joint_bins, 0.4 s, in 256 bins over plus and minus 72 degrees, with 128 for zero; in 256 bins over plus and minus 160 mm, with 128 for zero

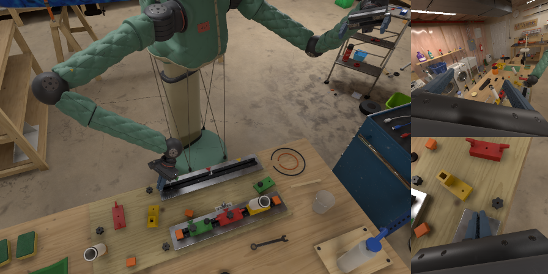R joints 83 85 -123 122 -141 79 136, 489 -625 66, 8 -53 -85, -99 -15 0, 4. L joints 57 29 -23 105 -83 60 -46, 812 67 682, 26 -96 -7, -88 -21 -42, 110. Torso joints 890. Base. Camera 1075 -866 1124, -48 43 -76, 67 74 -1

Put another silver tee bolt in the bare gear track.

127 124 129 128 129 130 132 0 128 128 128 128 128 128 128 255 128 128 128 128
